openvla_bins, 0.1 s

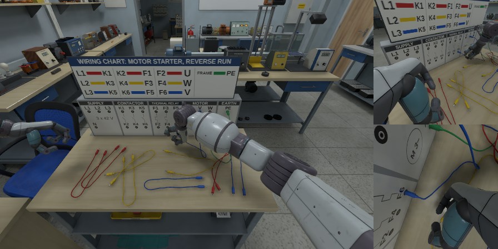R -101 79 927, -76 29 58, 61 63 48, 12, tips 24 36 133, 26 81 136, 9 54 92. L -543 96 686, 47 78 41, -34 59 -73, 13, tips 24 -35 133, 26 -82 136, 8 -54 93. Base. Head 0 38. Camera 1520, 0 -79 -62

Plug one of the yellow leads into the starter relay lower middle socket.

129 132 125 132 120 103 26 128 128 128 128 128 128 128 128 128 128 128 128 128 128 128 27 128 128 128 128 128 128 128 128 128 128 128 128 128 128
